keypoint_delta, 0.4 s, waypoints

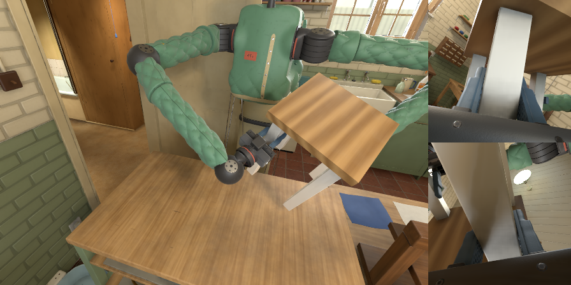R 217 324 597, 77 -35 54, -64 -38 67, 36. L 477 348 583, -65 -41 -64, -50 -41 76, 36. Camera 700, 2 53 85, 100 -3 0

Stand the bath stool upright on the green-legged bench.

R508521496474520544519559500 L509534481497482537488444544
